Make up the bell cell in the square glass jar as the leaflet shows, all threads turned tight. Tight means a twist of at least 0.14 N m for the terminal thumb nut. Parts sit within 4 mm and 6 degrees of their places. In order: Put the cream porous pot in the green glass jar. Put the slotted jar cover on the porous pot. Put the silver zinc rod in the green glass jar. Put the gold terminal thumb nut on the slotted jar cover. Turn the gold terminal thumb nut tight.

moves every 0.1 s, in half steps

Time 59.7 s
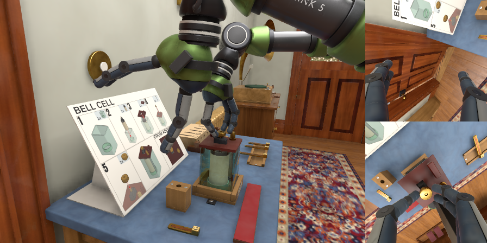C515 R528545405514598512574482565027t500478645i512520646m488523646e620478405 L483520344431571516569571484126t500575645i512426647m488426647e590495319

R505500496499358502500i500505500
R504500498499354502500t500498500
R506500499497354501500t500501500
R507500500498354499500
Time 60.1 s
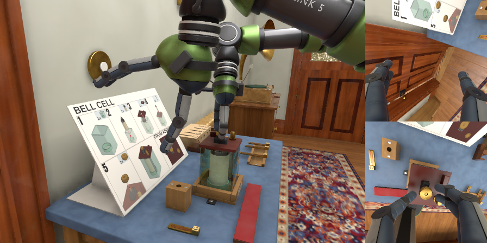C515 R529545404499598518498482598036t500472645i512525647m488525646e614472406 L483520345431571516569571484126t500575645i512426647m488426647e590495319

R509500501498352499500
R507500500498352499500
R506500502500354500500
R506500502500354500500
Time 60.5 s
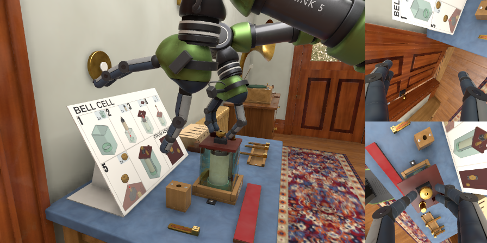C515 R529545405486598511422482560034t500473645i512525647m488525646e607465405 L483520344431571516569571484126t500575645i512426647m488426647e590495319

R507500504501354498500
R507498504501352498500
R505498503501352498500
R503500502501352498500
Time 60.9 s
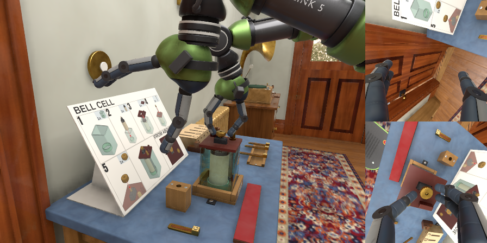C515 R529545405483598495404482477034t500473645i512525647m488525646e605463403 L483520344431571516569571484126t500575645i512426647m488426647e590495319

R502500504502354501500
R502502504502354501500
R501502503502352501500
R499500502502352501500
